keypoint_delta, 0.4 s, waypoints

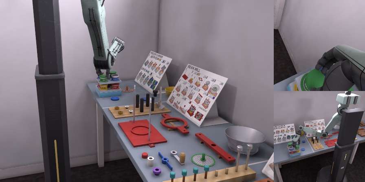R -230 437 1834, 0 100 0, -78 0 63, 49, tips 19 21 148, 32 90 150, 8 89 149, -13 50 70. Base. Camera 600, 1 29 96, 100 -2 0

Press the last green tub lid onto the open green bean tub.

R500515500488499509511499491t503540488i497479495m499482494r500501498 B500500500
